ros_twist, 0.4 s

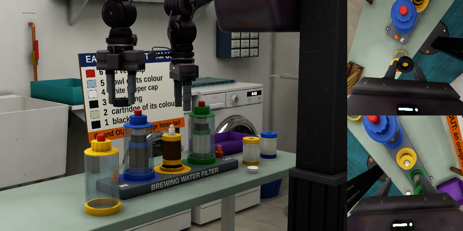R 390 -31 1002, -1 -1 -100, 89 -46 0, 76. L 337 229 1047, 0 -1 -100, -89 -46 0, 42. Base. Camera -693 1011 1218, 72 -67 -16, -68 -73 0

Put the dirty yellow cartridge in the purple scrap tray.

right_twist: {linear: {x: 0.046, y: 0.048, z: -0.178}, angular: {x: 0.00, y: 0.00, z: 0.00}}
right_gripper: {position: 0.076}
left_twist: {linear: {x: 0.000, y: 0.001, z: -0.001}, angular: {x: 0.00, y: 0.00, z: 0.00}}
left_gripper: {position: 0.032}
cmd_vel: {linear: {x: 0.000, y: 0.000}, angular: {z: 0.000}}
